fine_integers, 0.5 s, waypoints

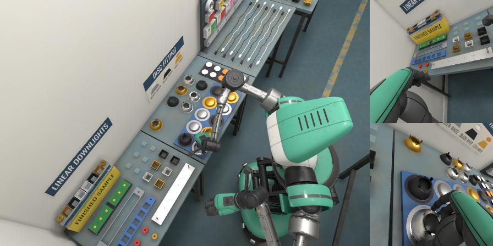R 503 -134 29, -1 0 -100, 43 -90 0, 45, tips 15 5 125, 15 86 125, 6 45 63, -11 43 56, -22 42 50. L 413 220 237, 0 0 -100, -100 0 0, 96, tips 15 12 123, 21 -106 124, 4 -106 125, -13 -107 122, -28 -104 102. Base. Camera 488 451 1318, 7 -49 -87, -100 -2 -7
50348,-13422,2924,30659,6854,-85,4473,1527,541,12465,1501,8558,12546,642,4471,6282,-1053,4270,5582,-2223,4192,5047,41299,21974,23732,22206,-22205,-15,9600,1508,1203,12307,2107,-10568,12422,401,-10623,12529,-1250,-10689,12155,-2811,-10440,10220,0,0,0

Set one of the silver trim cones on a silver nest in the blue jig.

50858,-13913,5924,30291,8306,-113,4899,1522,322,12463,1504,9059,12548,643,4387,7544,-989,3973,6214,-2107,3880,5822,41321,21974,23730,22206,-22207,-17,9600,1508,1203,12308,2107,-10569,12422,401,-10623,12529,-1250,-10689,12155,-2810,-10440,10220,-10,8,7
